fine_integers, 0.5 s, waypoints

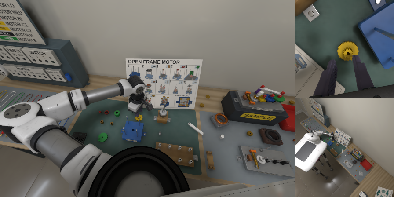R 620 -16 57, 0 0 -100, -79 61 0, 28. Base. Head -9 52. Camera 244 -11 664, 61 -9 -79, -15 -99 0
62036,-1584,5749,-13857,28176,4,2805,0,0,0,-1495,9091

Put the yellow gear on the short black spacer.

61263,-1316,2300,-13859,28205,-95,2805,5,-1,0,-1509,9091
